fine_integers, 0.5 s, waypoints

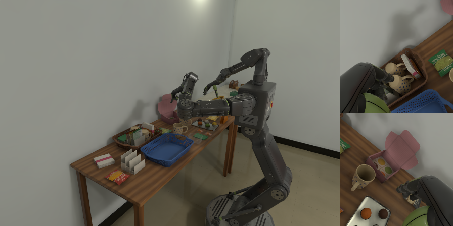R 435 -269 314, 0 0 -100, 100 0 0, 96, tips 15 -12 123, 21 106 124, 4 106 125, -13 107 122, -28 104 102. L 503 150 343, 0 0 -100, -100 0 0, 71, tips 15 12 123, 15 -104 124, 6 -44 75, -10 -40 67, -21 -39 59. Base. Camera -239 1408 830, 50 -78 -36, -84 -55 2
43461,-26864,31418,-22189,-22198,45,9600,1496,-1202,12307,2112,10565,12424,396,10633,12532,-1254,10669,12163,-2814,10436,10223,50345,15035,34257,22179,-22201,-27,7108,1516,1230,12299,1535,-10367,12441,599,-4390,7477,-997,-4010,6659,-2111,-3887,5931,0,0,0

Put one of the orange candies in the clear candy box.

43185,-27050,31513,-22191,-22192,-32,9600,1492,-1200,12307,2113,10562,12425,393,10631,12533,-1256,10666,12164,-2816,10434,10224,50119,14874,34393,22224,-22227,-45,7119,1507,1198,12309,1522,-10567,12418,601,-4388,7465,-1002,-4004,6641,-2084,-3888,5930,-8704,-8393,-2278
